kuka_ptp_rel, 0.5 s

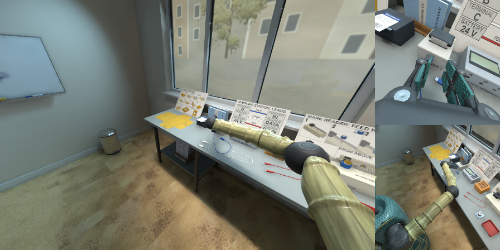R joints 93 3 77 62 43 65 84, 1058 150 107, 82 -11 -57, -12 -99 1, 33. Torso joints 495. Base. Camera 134 35 621, 81 35 -48, 39 -92 0

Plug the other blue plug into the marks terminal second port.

PTP_REL {A1 -0.33, A2 9.70, A3 0.99, A4 8.50, A5 3.60, A6 -17.06, A7 -15.79}
GRIP(37.3)
SET_torso({t1 1.5})
